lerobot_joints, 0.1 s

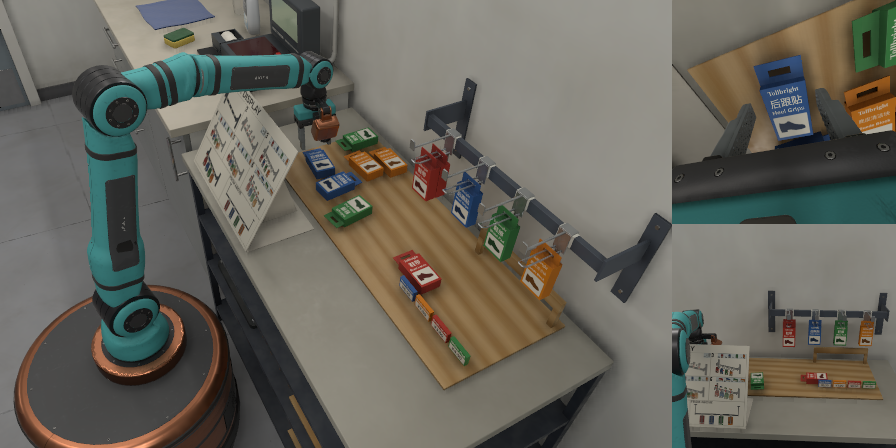R joints 3 6 100 -4 75 109, 702 -52 75, -2 -6 -100, 93 -37 0, 69. Base. Camera -208 -1056 1031, 51 51 -69, 72 -69 3
{"j1.pos": 3.4, "j2.pos": 5.8, "j3.pos": 100.1, "j4.pos": -3.7, "j5.pos": 75.1, "j6.pos": 109.2, "grip.pos": 63, "forward.pos": 0.0, "left.pos": 0.0, "turn_left.pos": 0.0}

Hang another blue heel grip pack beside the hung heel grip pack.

{"j1.pos": 3.7, "j2.pos": 6.2, "j3.pos": 102.3, "j4.pos": -3.8, "j5.pos": 72.5, "j6.pos": 109.0, "grip.pos": 63, "forward.pos": 0.1, "left.pos": -0.1, "turn_left.pos": 0.0}
